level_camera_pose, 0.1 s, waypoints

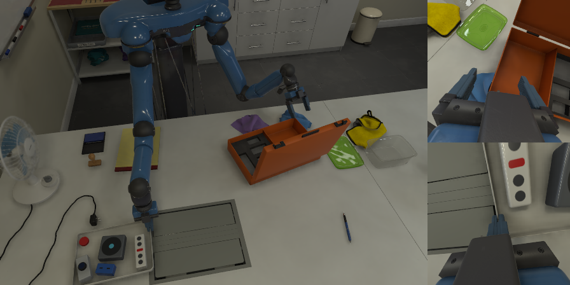R -271 1155 577, 6 97 -22, -98 1 -22, 2. L 447 1032 1156, 36 77 -53, -83 0 -56, 94. Base. Camera 1182, 0 74 67, 100 0 0
R432789394506597478402501478002 L612758539536577447417500444094 B500500500

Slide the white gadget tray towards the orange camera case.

R441789396506597475403500478002 B500501500
